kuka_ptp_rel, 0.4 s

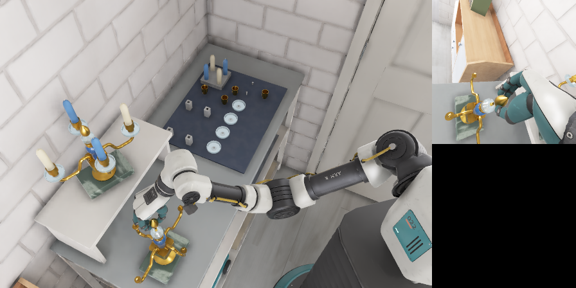R joints 48 8 81 15 -92 -9, 635 -267 284, 1 1 -100, 98 19 2, 18, tips 15 30 124, 24 63 126, 6 62 125, -10 42 56, -22 42 51. Torso joints 458. Base. Camera 565 196 1272, -14 -56 -82, -97 25 -1

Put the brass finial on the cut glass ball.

PTP_REL {A1 -1.01, A2 -0.40, A3 -0.10, A4 -0.38, A5 1.12, A6 -0.09}
GRIP(2.9)
